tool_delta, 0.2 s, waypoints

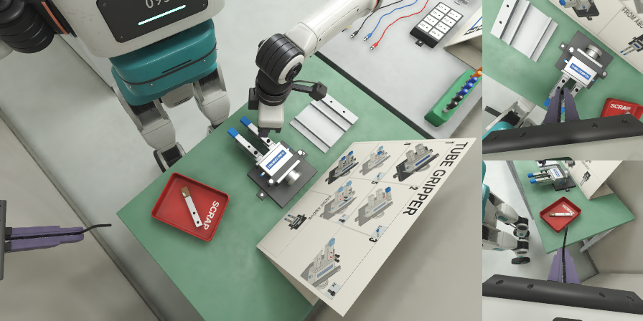R -328 561 39, 55 82 15, 25 0 -97, 4. L 73 596 301, 1 100 1, -4 1 -100, 8. Base. Camera 703, 2 94 34, 100 -3 0

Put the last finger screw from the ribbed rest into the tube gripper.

R499500500500500500496 L471521505499500471492 B499500500
